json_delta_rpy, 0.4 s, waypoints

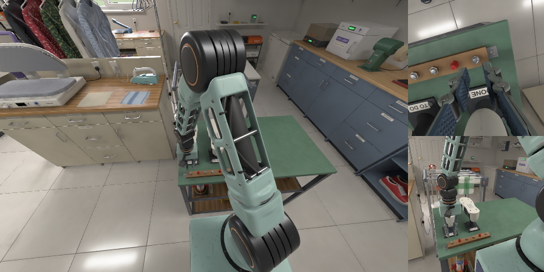R 390 170 98, 0 0 -100, 1 100 0, 24. Base. Camera -1 127 783, 67 -6 -74, -9 -100 0

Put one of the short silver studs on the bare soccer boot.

{"arm": {"position": {"x": -3.4, "y": -0.5, "z": -58.0}, "rotation": {"roll": 0.0, "pitch": -0.1, "yaw": 0.0}}, "base": {"forward": -0.1, "left": -0.2, "turn_left": 0.0}}
